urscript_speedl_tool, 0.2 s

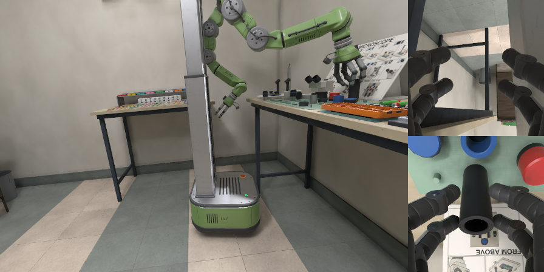R 633 34 849, 32 95 2, -7 0 100, 27, tips 18 -22 146, 18 21 146, -18 25 147, -18 -25 147. L 94 212 1410, -66 74 15, -21 0 -98, 50, tips 18 33 147, 18 -33 147, -18 -33 147, -18 33 147. Base. Camera 943, -2 26 97, 100 8 0

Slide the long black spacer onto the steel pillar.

speedl(in_tool([0.000, 0.000, 0.000, 0.00, 0.00, 0.00]), a=5) # right
rq_move(253) # right
set_thumb([0.000, 0.051, -0.021]) # right
set_index([0.000, -0.069, -0.032]) # right
set_middle([0.000, -0.070, -0.033]) # right
set_ring([0.000, 0.074, -0.033]) # right
speedl(in_tool([0.000, 0.000, 0.000, 0.00, 0.00, 0.00]), a=5) # left
rq_move(153) # left
set_thumb([0.000, 0.000, 0.000]) # left
set_index([0.000, 0.000, 0.000]) # left
set_middle([0.000, 0.000, 0.000]) # left
set_ring([0.000, 0.000, 0.000]) # left
set_base([0.000, 0.000, 0.00])
